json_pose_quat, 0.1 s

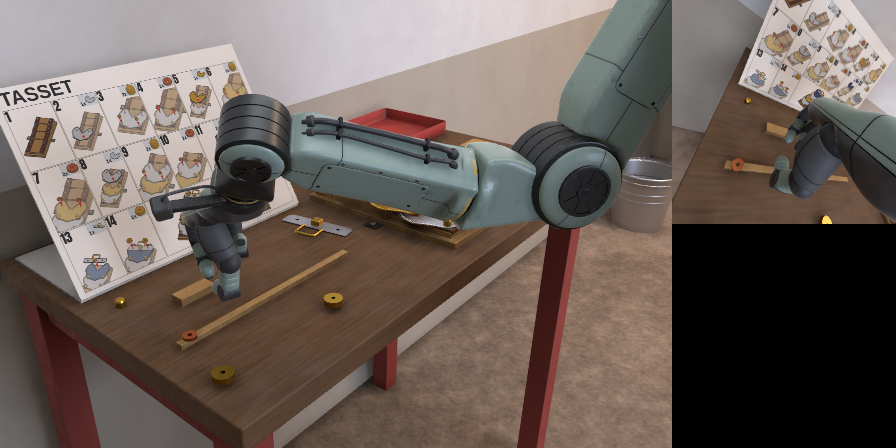R 460 434 843, 0 -1 -100, 98 -22 1, 14, tips 22 33 129, 23 80 130, 8 53 89, -13 48 80. Base. Camera -190 783 1277, 69 -58 -43, -65 -76 -1
{"arm": {"position": [0.460, 0.434, 0.843], "rotation": [0.005, 0.781, 0.625, -0.002], "gripper": 0.014, "thumb": [0.022, 0.033, 0.129], "index": [0.023, 0.080, 0.130], "middle": [0.008, 0.053, 0.089], "ring": [-0.013, 0.048, 0.080]}, "base": [0.000, 0.000, 0.000]}

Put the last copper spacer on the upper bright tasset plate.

{"arm": {"position": [0.440, 0.468, 0.842], "rotation": [0.000, 0.775, 0.631, 0.002], "gripper": 0.015, "thumb": [0.022, 0.033, 0.128]}}
